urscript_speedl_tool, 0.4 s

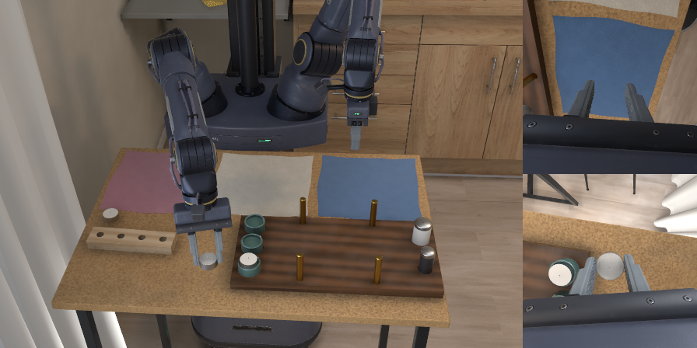R -140 933 932, 4 96 -27, -99 0 -15, 37. L 198 880 1269, 0 100 0, 10 0 100, 41. Base. Camera 1026, -2 61 79, 100 3 0

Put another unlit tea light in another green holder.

speedl(in_tool([-0.117, -0.159, -0.057, 0.02, 0.01, -0.07]), a=5) # right
rq_move(176) # right
speedl(in_tool([-0.001, 0.001, 0.000, 0.00, 0.00, 0.00]), a=5) # left
rq_move(160) # left
set_base([0.000, 0.000, 0.000])
